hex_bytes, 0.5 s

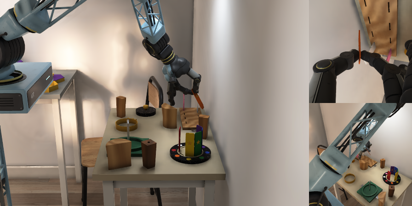R 157 521 1598, 55 80 23, -81 46 36, 0, tips 0 -13 175, 30 99 174, 0 8 177, -30 104 173. Camera 1462, 0 34 94, 100 1 0

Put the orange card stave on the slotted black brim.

A486F665A8B79E6C19FFF8008187F28007D481A8007F3805800800800
